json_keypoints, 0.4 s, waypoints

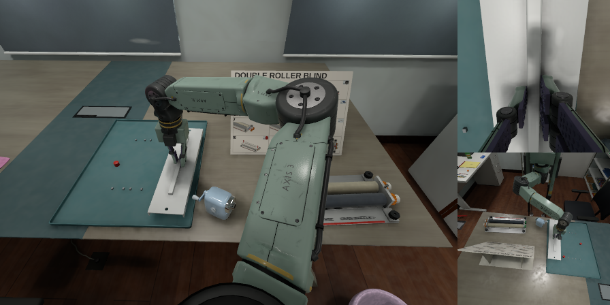R 738 183 816, 0 0 -100, -3 -100 0, 14. Base. Head 2 45. Camera 238 3 1346, 71 2 -70, 3 -100 0
{"arm": {"points": [737.8, 183.5, 936.2, 738.5, 200.1, 816.1, 737.5, 166.4, 816.2]}, "base": [0.0, 0.0, 0.000], "head": [0.031, 0.780]}

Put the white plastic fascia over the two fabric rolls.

{"arm": {"points": [728.9, 152.9, 1026.2, 730.2, 163.0, 906.2, 727.6, 142.9, 906.2]}, "base": [0.1, -0.1, 0.000], "head": [0.033, 0.781]}
